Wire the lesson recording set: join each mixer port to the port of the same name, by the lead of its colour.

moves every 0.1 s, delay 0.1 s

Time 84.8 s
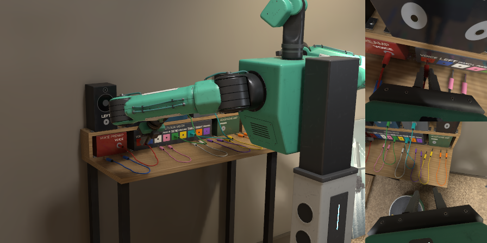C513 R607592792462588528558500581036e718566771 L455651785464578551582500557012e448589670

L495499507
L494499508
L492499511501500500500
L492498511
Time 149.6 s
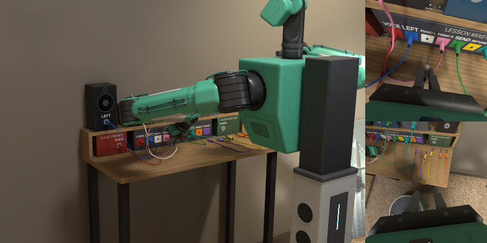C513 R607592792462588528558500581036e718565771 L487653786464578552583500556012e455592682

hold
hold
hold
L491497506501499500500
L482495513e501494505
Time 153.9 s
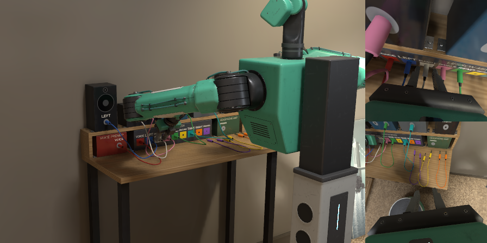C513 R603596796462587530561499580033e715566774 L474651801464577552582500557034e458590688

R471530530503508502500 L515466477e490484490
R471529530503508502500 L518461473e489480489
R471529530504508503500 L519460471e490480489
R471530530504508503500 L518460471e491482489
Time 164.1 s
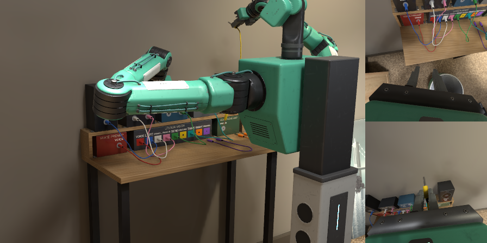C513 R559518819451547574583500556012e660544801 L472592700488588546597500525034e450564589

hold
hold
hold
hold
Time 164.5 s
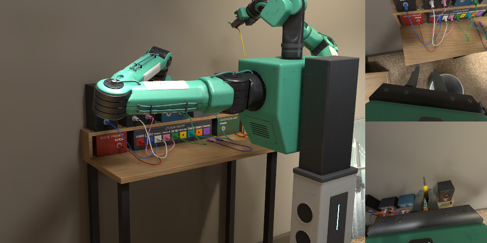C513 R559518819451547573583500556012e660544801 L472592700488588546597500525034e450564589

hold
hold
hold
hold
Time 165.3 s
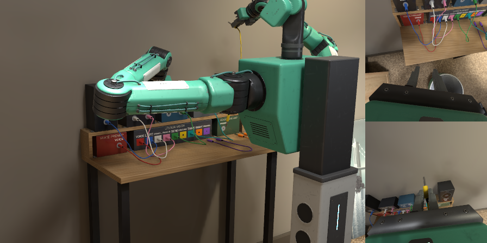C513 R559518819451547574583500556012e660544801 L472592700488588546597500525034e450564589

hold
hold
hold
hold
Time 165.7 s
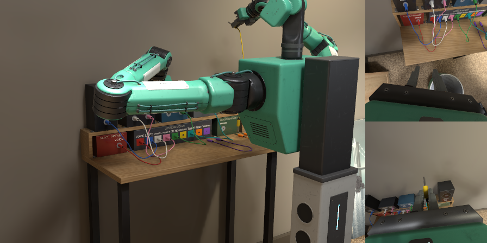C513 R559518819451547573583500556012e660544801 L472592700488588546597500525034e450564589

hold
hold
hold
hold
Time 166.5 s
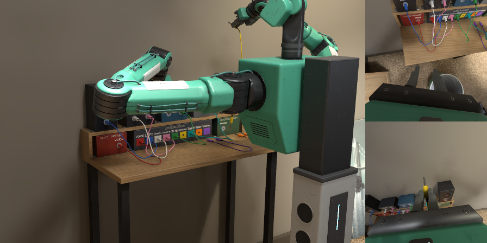C513 R559518819451547574583500556012e660544801 L472592700488588546597500525034e450564589

hold
hold
hold
hold
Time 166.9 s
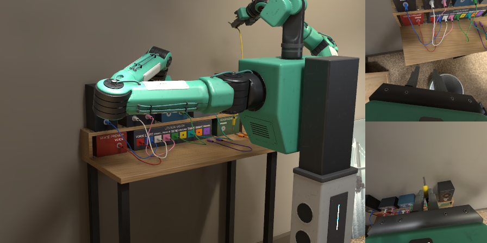C513 R559518819451547574583500556012e660544801 L472592700488588546597500525034e450564589

hold
hold
hold
hold
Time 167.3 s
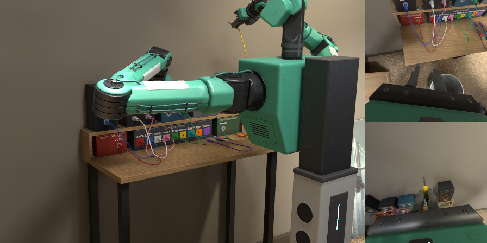C513 R559518819451547573583500556012e660544801 L472592700488588546597500525034e450564589

hold
hold
hold
hold
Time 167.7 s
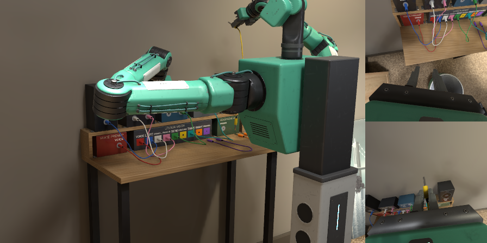C513 R559518819451547573583500556012e660544801 L472592700488588546597500525034e450564589

hold
hold
hold
hold
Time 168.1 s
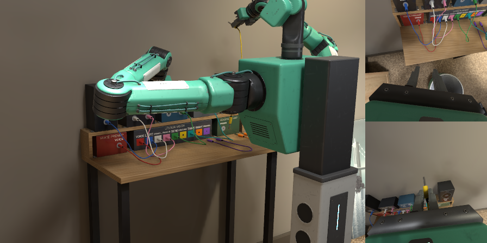C513 R559518819451547574583500556012e660544801 L472592700488588546597500525034e450564589

hold
hold
hold
hold
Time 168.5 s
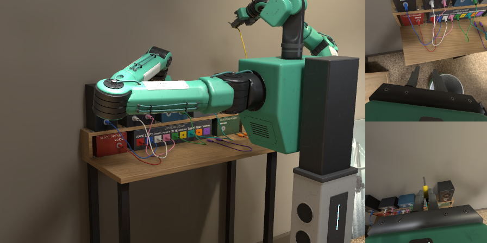C513 R559518819451547573583500556012e660544801 L472592700488588546597500525034e450564589

hold
hold
hold
hold
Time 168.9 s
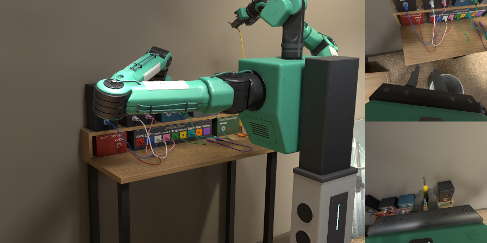C513 R559518819451547573583500556012e660544801 L472592700488588546597500525034e450564589

hold
hold
hold
hold
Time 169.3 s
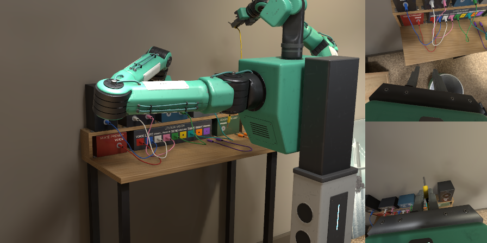C513 R559518819451547574583500556012e660544801 L472592700488588546597500525034e450564589

hold
hold
hold
hold
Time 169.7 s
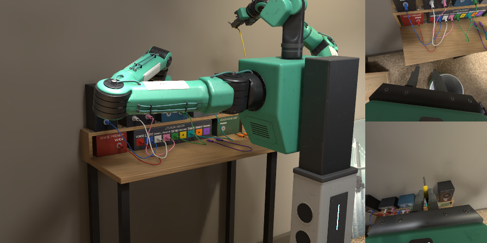C513 R559518819451547573583500556012e660544801 L472592700488588546597500525034e450564589

hold
hold
hold
hold
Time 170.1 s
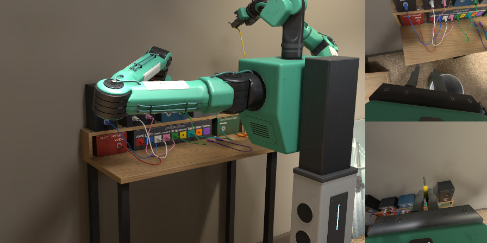C513 R559518819451547573583500556012e660544801 L472592700488588546597500525034e450564589

hold
hold
hold
hold
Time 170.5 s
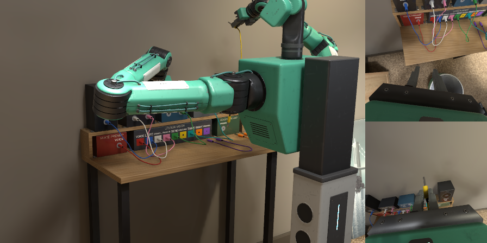C513 R559518819451547574583500556012e660544801 L472592700488588546597500525034e450564589

hold
R501498504
R501497510
R502497517
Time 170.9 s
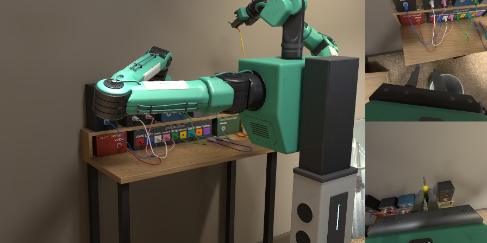C513 R558518820451547574583500556012e660544801 L472592700488588546597500525034e450564589

R502497523
R502501523
R502507521500500500500
R502513518
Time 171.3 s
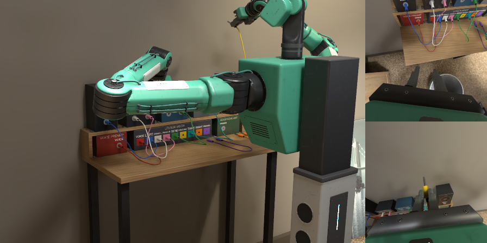C513 R558517829451547573583500556012e661546801 L472592700488588546597500525034e450564589

R501516516499500499500
R501510518
R501503522
R502500524
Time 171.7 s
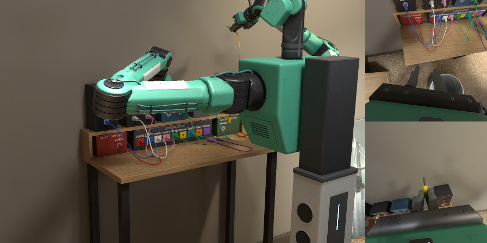C513 R559523837451548573583500556012e662550802 L472592700488588545597500525034e450564589

R502502523e501501500
R502510519500500500500
R502516514499500500500
R501515510
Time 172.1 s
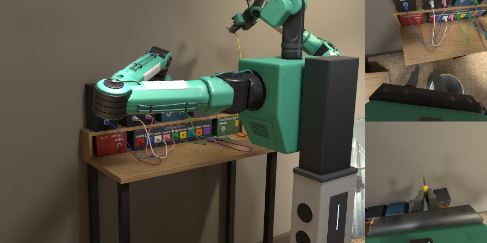C513 R559526848452549573583500556012e663551802 L472592700488588546597500525034e450564589

R501511506
R501513502500500499500
R501516499
R501517498
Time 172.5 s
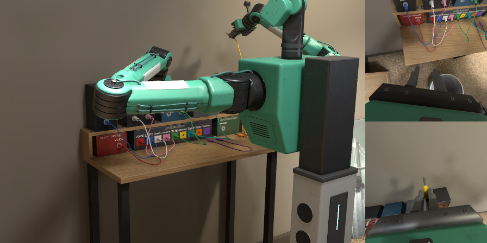C513 R559532851452550572583500556012e664555802 L472592700488588545597500525034e450564589

R503518496499500500500
R506520489498500499500
R508521483496500498500
R507513487
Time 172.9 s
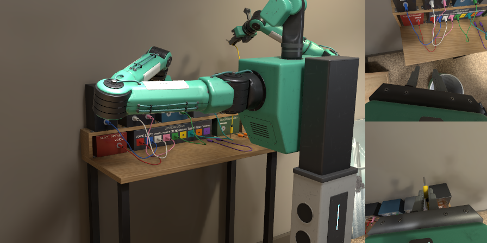C513 R560541849452551572583500556012e667559802 L472592700488588545597500525034e450564589

R503503495499500499500
hold
hold
hold
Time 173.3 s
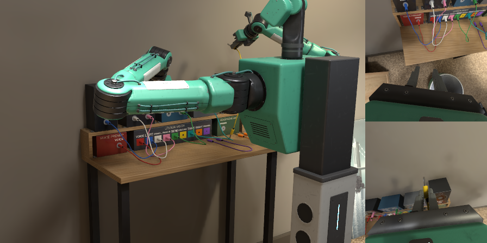C513 R561544846453554570583500556012e668560802 L472592700488588546597500525034e450564589

R502499499
hold
R502499499
hold
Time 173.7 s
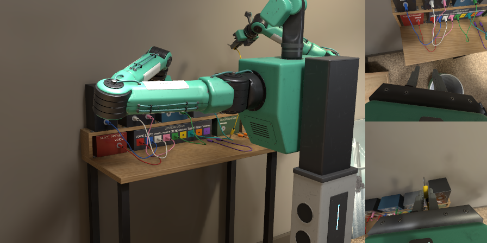C513 R561544846453554570583500556012e669560801 L472592700488588545597500525034e450564589

hold
R506513488498500499500
R511528477496500497500e515505496
R513535473495499496500e518507495
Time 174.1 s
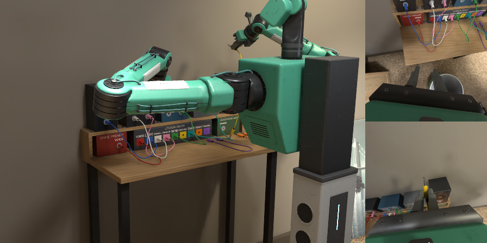C513 R562547844454555570583500556012e670561801 L472592700488588545597500525034e450564589

R514536473494499496500
R511539472494500497500
R507539470495500497500
R500537468495500496500
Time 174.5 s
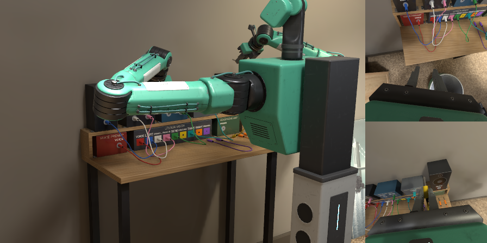C513 R567563832456562565583500556012e677565799 L472592700488588546597500525034e450564589

R492536466495500497500
R483534465496500498500
R477531465497500498500
R473529465497500498500e463507509
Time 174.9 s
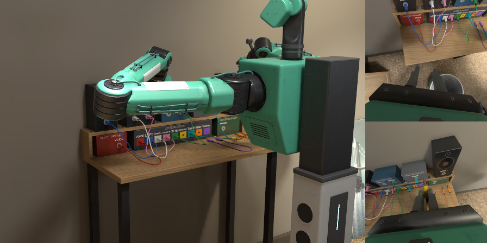C513 R563580818459568561583500556012e674570800 L472592700488588545597500525034e450564589

R472528465497499498500
R472527465498499498500
R472528465498500498500
R472529465497500498500e456513503
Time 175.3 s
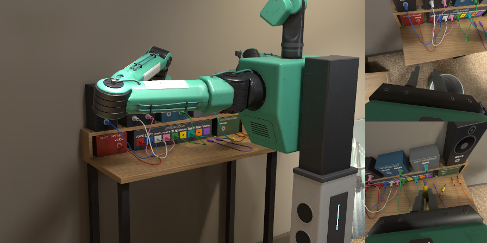C513 R551593803461572558583500556012e657574804 L472592700488588545597500525034e450563589

R472528465497500498500e457514501
R472527465497500499500e456515498
R473528467497499499500
R473532476498499499500
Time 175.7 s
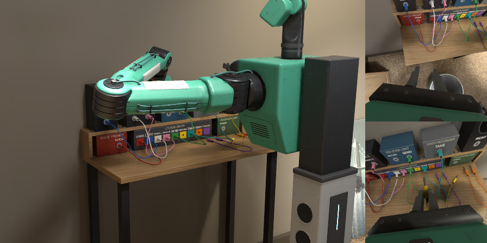C513 R538606788463575555583500556012e637580804 L472592700488588545597500525034e450564589

R474537488498500499500
R478539505e486517494
R481540520
R483540527
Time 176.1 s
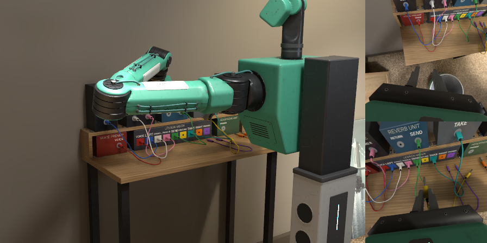C513 R526622782465577552583500556012e625589801 L472592700488588546597500525034e450564589

R484540529
R484540528e497515495
R484538527e495512495
R486532523
